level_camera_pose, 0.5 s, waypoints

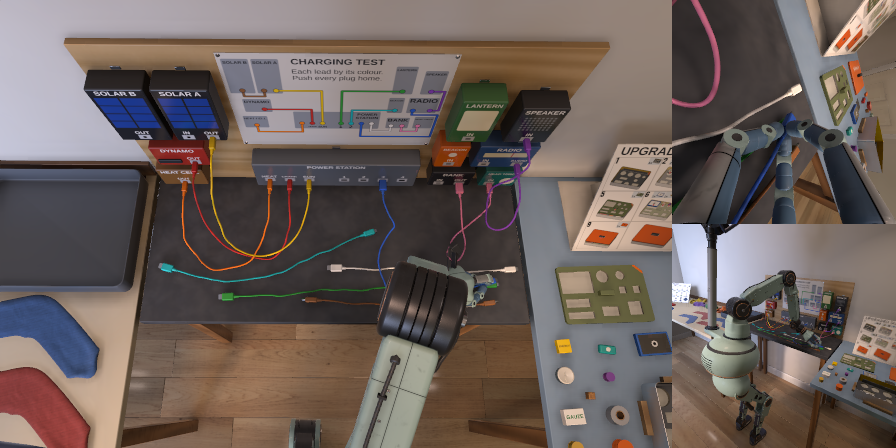R 355 1089 262, 78 59 22, 51 -40 -76, 4, tips 0 -9 146, 10 6 147, -8 5 146. Base. Camera 1877, 1 94 35, 100 -1 0
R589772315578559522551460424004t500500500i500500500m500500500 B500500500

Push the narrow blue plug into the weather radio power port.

R589769315578559521551460424000t500506497i490494495m507496496
